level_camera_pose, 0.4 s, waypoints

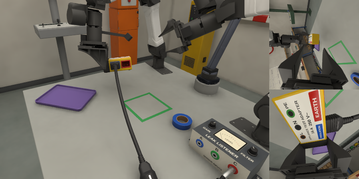R -111 269 658, -4 96 -26, 7 -26 -96, 64. L 116 178 659, -82 50 27, 40 85 -35, 60. Camera 1232, 1 50 87, 100 -2 0
R472567414496596474507474404064 L529544415418550527540585465060

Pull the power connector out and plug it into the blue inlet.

R440566397460590485521493402054
